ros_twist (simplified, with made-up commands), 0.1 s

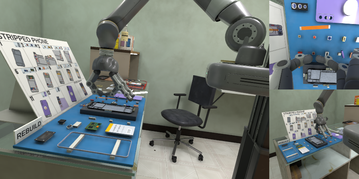R 569 117 44, 0 0 -100, -96 -27 0, 8, tips 0 -17 158, 30 123 158, 0 15 160, -30 123 158. Base. Camera 192 749 240, 34 -92 -21, -93 -37 10

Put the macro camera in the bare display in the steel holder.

twist: {linear: {x: 0.001, y: 0.000, z: -0.010}, angular: {x: 0.00, y: 0.00, z: 0.00}}
gripper: {position: 0.009}
thumb: {thumb_x: 0.000, thumb_y: 0.000, thumb_z: 0.000}
index: {index_x: 0.000, index_y: 0.000, index_z: 0.000}
middle: {middle_x: 0.000, middle_y: 0.000, middle_z: 0.000}
ring: {ring_x: 0.000, ring_y: 0.000, ring_z: 0.000}
cmd_vel: {linear: {x: 0.000, y: 0.000}, angular: {z: 0.00}}
